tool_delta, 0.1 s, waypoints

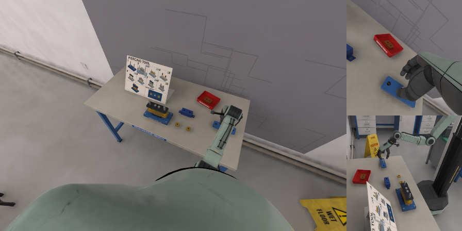R 338 802 548, 0 100 0, 41 0 91, 39, tips 19 27 149, 31 85 150, 8 85 150, -13 49 79. Base. Camera 1713, 0 81 59, 100 0 0

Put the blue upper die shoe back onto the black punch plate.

R465507513497499501499t500500499i500500500m500499500r500500499 B500500500
